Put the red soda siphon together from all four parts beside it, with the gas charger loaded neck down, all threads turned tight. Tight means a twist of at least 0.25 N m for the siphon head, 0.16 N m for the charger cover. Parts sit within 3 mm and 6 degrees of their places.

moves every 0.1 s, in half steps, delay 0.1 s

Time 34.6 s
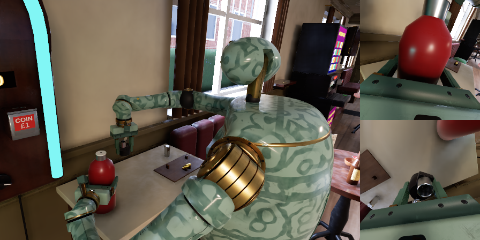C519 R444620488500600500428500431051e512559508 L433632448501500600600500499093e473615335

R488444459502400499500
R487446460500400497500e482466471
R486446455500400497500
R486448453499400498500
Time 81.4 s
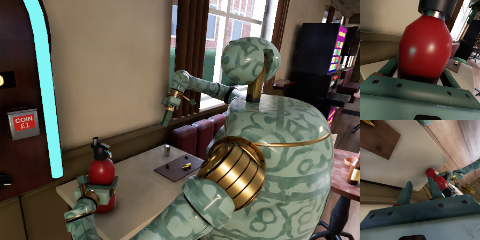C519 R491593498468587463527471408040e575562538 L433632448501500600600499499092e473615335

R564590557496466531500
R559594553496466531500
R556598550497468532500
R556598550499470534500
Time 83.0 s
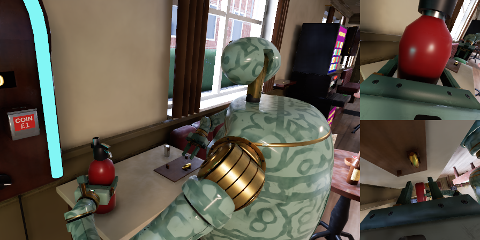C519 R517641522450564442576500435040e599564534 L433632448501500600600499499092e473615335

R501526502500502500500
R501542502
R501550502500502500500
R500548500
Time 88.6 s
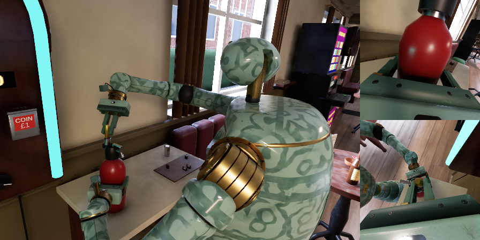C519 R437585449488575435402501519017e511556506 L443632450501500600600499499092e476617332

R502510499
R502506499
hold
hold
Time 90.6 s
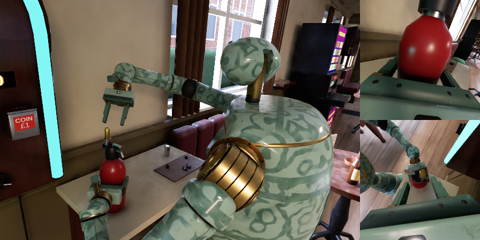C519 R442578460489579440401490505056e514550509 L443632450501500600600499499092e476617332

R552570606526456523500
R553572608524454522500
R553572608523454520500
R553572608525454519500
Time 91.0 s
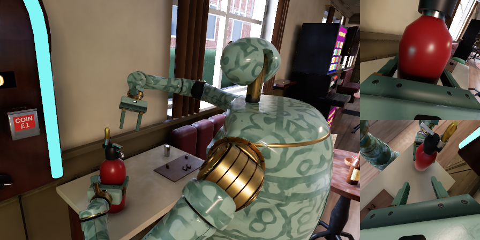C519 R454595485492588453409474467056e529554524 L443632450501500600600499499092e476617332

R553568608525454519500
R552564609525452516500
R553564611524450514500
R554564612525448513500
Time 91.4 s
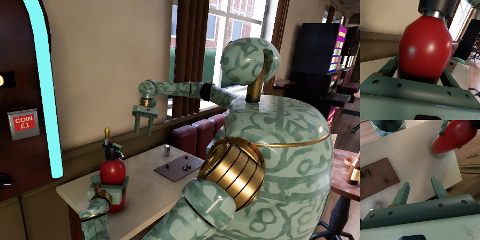C519 R465609508494594466430472434056e540556530 L443632450501500600600499499092e476617332

R555564610524448512500
R555562610525448509500
R554562612523448507500
R553560614522448506500
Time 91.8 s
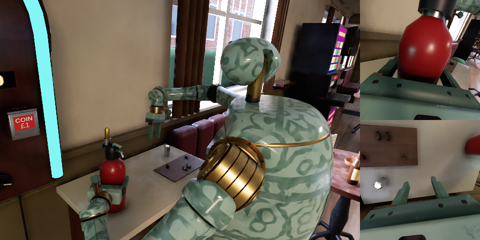C519 R477622531497598481461481410056e549559534 L443632450501500600600499499092e476617332

R553560611522446503500
R552558606521448501500
R544552593518456501500
R536546576516464501500
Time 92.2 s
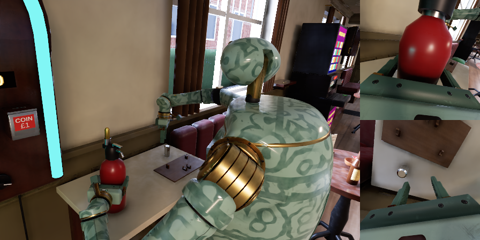C519 R486633550499600493493493401056e553561535 L443632450501500600600499499092e476617332

R521540547510476500500
R510532523506488501500
R502520506
hold
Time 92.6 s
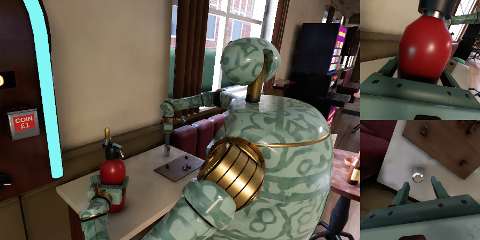C519 R490642559500600499508499400056e554565535 L443632450501500600600499499092e476617332

hold
hold
hold
R504518502502500499500
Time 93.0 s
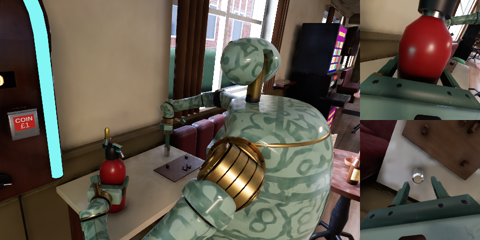C519 R490642559500600499507499400056e554565535 L443632449501500600600499499092e476617332

R508538507
R505556506
R502558503
R502548499
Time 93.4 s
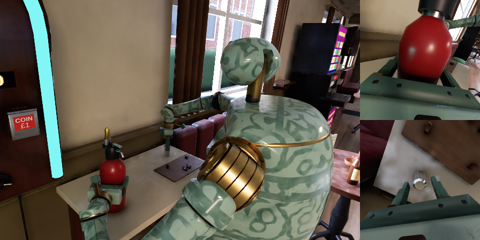C519 R491652560500600500507500400056e552570534 L443632450501500600600499499092e476617332

R502532499
R500518500
R500506500
hold
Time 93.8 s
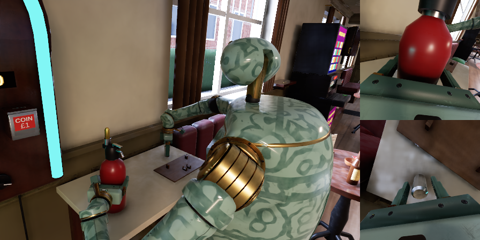C519 R491656560500600500507500400056e551572534 L443632450501500600600499499092e476617332

R502498499500500500468
hold
hold
hold
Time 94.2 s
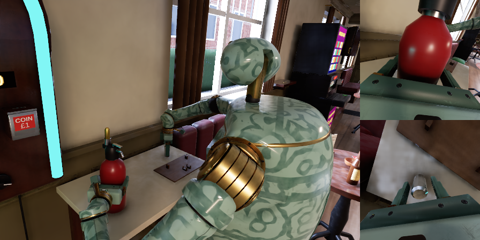C519 R491656560500600500507500400056e551572534 L443632450501500600600499499092e476617332

hold
hold
hold
hold
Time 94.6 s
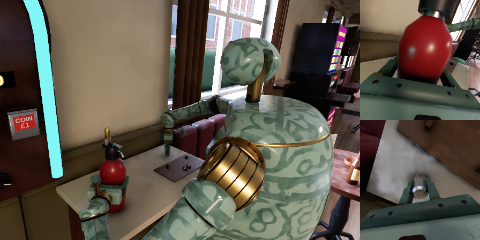C519 R491656560500600500507500400032e551572534 L443632450501500600600499499092e476617332

hold
hold
R500482500
R500460500
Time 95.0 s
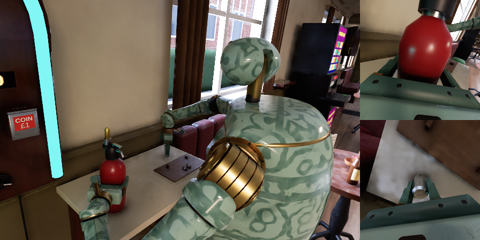C519 R491655560500600500507500400032e551572534 L443632450501500600600499499092e476617332

R499440498500498500500
R497430490500494500500e513458507
R489424473500484500500
R479422453500474500500
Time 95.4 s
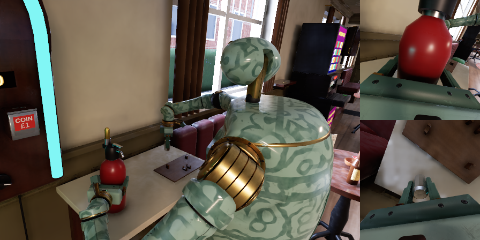C519 R490644559500600501510501401032e554567535 L443632450501500600600499499092e476617332

R470422435500464497500
R463418423500456497500
R461416417499450498500
R461418417499450498500
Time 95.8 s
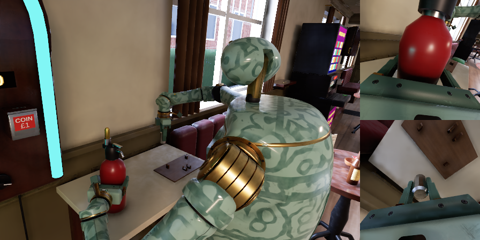C519 R484627545500600501537501407032e554558535 L443632450501500600600499499092e476617332

R459416415499450498500
R459416415499452498500
R461418417499452498500
R461418417500452500500
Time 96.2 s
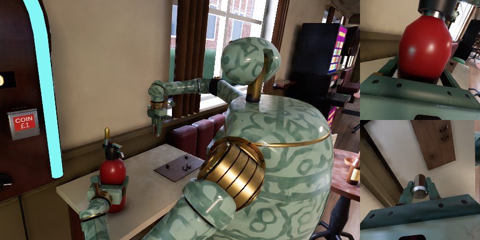C519 R474608526500600501570500429032e545547531 L443632450501500600600499499092e476617332

R459420415500452500500
R458422413499452498500
R457428412499452498500
R456434407500452500500
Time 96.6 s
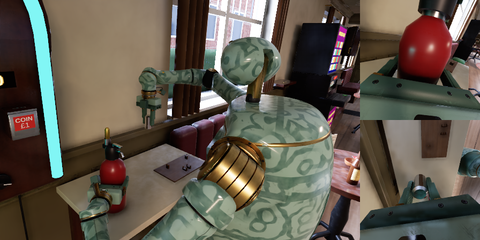C519 R466592508500600500590500457032e535538524 L443632450501500600600499499092e476617332

R454440404500452500500
R451444401500452500500
R452452398499452498500
R452456398500454500500
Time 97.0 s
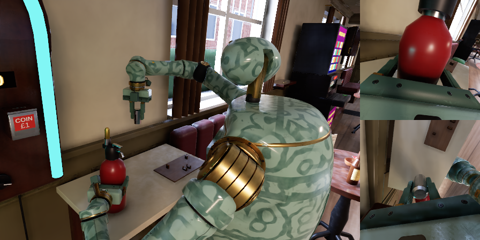C519 R455580487501600501600499491032e523530511 L443632450501500600600499499092e476617332

R452460398500454500500
R450458397498452501500
R449458395498454501500
R452460398500456500500
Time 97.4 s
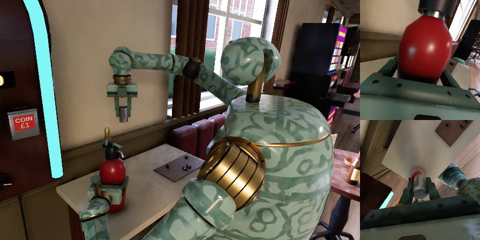C519 R445572466500600500597500525032e511526491 L443632450501500600600499499092e476617332

R459466411500460500500
R464472427501466502500
R477492454500478503500
R489508476498488501500
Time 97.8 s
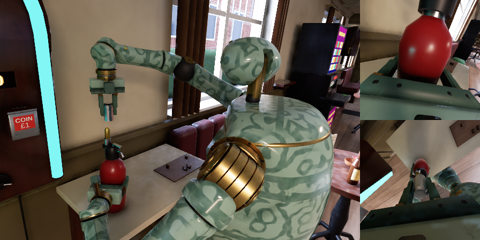C519 R438567450500600501588500547032e505525472 L444632449501500600600500499092e476617332

R497512492
hold
hold
hold
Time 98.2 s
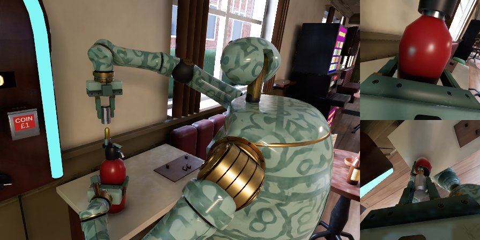C519 R437568449500600500587500549032e504526472 L443632450501500600600499499092e476617332

hold
R503508500
R503518500
R503526500
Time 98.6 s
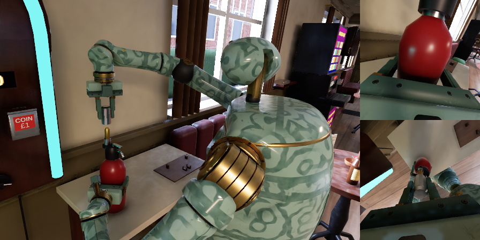C519 R437569449500600500587500549032e504527472 L443632450501500600600499499092e476617332

R503530500
R503536500
R502542499
R500542500
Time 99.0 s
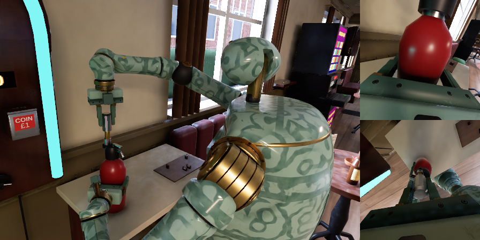C519 R438577449500600500587500549032e504529476 L443632450501500600600499499092e476617332

R500538500
R501528502
R502518499
R502514499
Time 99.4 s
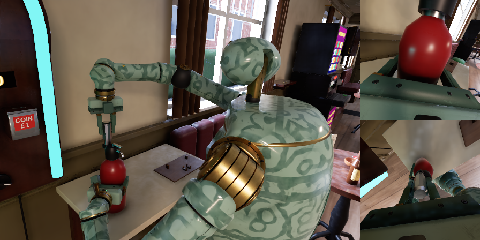C519 R437584449500600500587500549032e503533479 L443632450501500600600499499092e476617332

R502512499
R500512500
R502510499
hold
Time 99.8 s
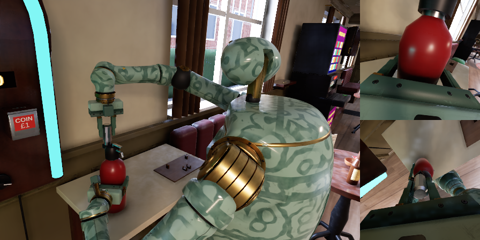C519 R438586450500600500587500549032e503534480 L444632450501500600600499499092e476617332

hold
hold
R500508497502526499500
R500508497500558500500
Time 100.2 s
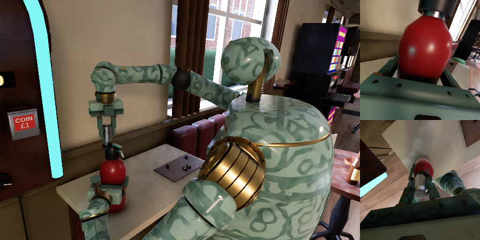C519 R438586450500600500588500547032e503534480 L444632450501500600600499499092e476617332

R500508500501590502500
R500508500501610502500
R499508498500620503500
R499506498500622503500
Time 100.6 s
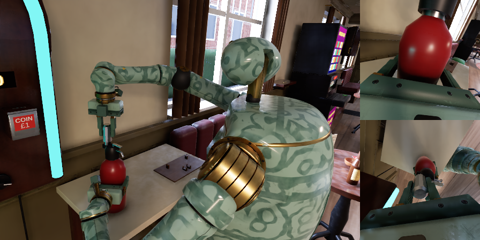C519 R438586450500600500596500472032e502535480 L444632449501500600600499499092e476617332

R499506498501622504500
R499506498501622504500
R499506498501622504500e494514505
R497506500502622503500
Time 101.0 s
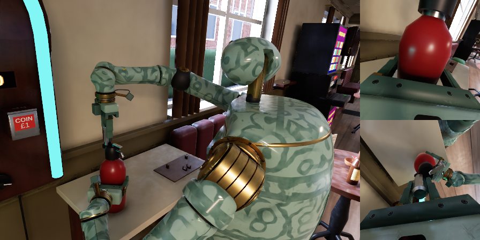C519 R438586449501600500541500409032e502536480 L444632449501500600600500499092e476618332

R497504500502624503500
R497504500502624503500
R498504501502622503500
R498504501502622503500
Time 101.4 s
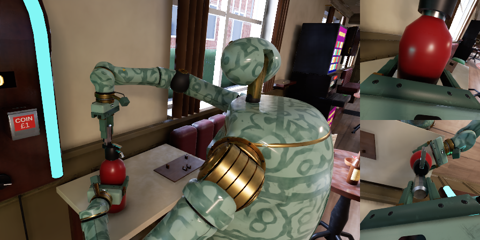C519 R438586449501600499456500410032e502538480 L443632449501500600600499499092e476618332

R498502501502624503500
R500502500502624503500
R500502500502624503500
R500502500502622503500
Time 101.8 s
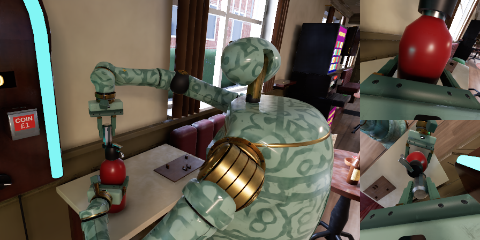C519 R438586449500600500403500476032e502539481 L444632450501500600600499499092e476618332

R499500498502624503500
R499500498500622503500e495518504
R499500498501622504500
R498500501501616504500 L501504502
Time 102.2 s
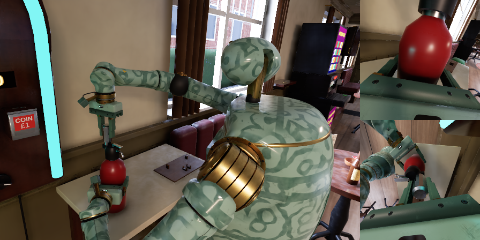C519 R438586449501600500420500560032e501542481 L444632449501500600600500499092e477618332

R498500501501594504500
R498500501500568503500
R500500500501536502500
R499500498501512502500
